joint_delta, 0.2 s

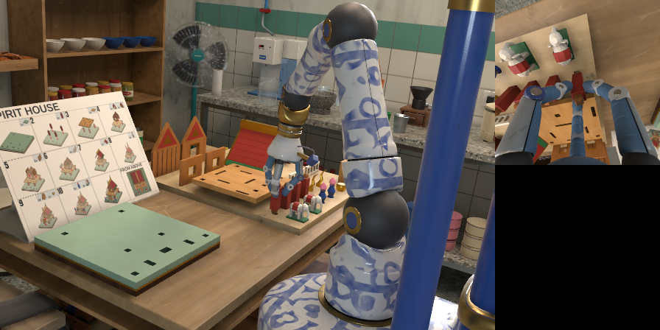R joints 30 20 -14 109 12 48 -95, 402 -280 83, 9 0 -100, 71 70 7, 19, tips 0 -17 146, 15 9 146, -16 9 146. Torso joints 491. Base. Camera -197 866 555, 49 -81 -30, -84 -54 8

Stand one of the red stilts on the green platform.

R492485499493491522515485t500509496i490493494m510494494 B500500500
